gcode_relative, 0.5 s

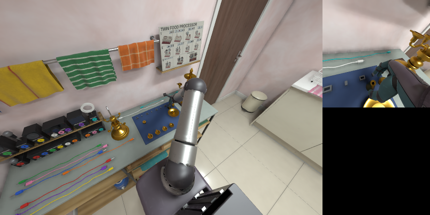R 612 -349 888, 19 20 -96, 72 -70 0, 47, tips 15 15 125, 24 78 126, 6 78 126, -10 40 66, -21 39 60. Base. Camera 11 111 1655, 58 -35 -74, -52 -86 0

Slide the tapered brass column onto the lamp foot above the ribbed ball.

G91 G1 X0.2 Y-0.2 Z-25.6 A0.0 B0.0 C0.0 S30.8
M100 (thumb) 0.2 3.9 -0.1
M100 (index) 0.0 -4.2 0.0
M100 (middle) 0.9 -2.4 -0.2
M100 (ring) 0.0 0.0 1.2
M100 (little) 0.8 0.0 0.0
